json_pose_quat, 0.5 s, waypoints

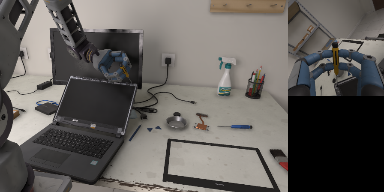R 771 -166 263, -38 -89 -24, -61 43 -66, 9, tips 18 -13 128, 18 12 129, -18 12 129, -18 -12 129. Base. Camera 45 -363 499, 90 16 -41, 18 -98 1
{"arm": {"position": [0.771, -0.166, 0.263], "rotation": [0.355, 0.164, -0.769, 0.506], "gripper": 0.009, "thumb": [0.018, -0.013, 0.128], "index": [0.018, 0.012, 0.129], "middle": [-0.018, 0.012, 0.129], "ring": [-0.018, -0.012, 0.129]}, "base": [0.000, 0.000, 0.000]}

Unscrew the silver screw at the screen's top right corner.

{"arm": {"position": [0.765, -0.159, 0.256], "rotation": [0.391, -0.013, -0.915, 0.100], "gripper": 0.000, "thumb": [0.018, -0.006, 0.123], "index": [0.018, 0.002, 0.123], "middle": [-0.018, 0.001, 0.124], "ring": [-0.018, 0.002, 0.121]}}
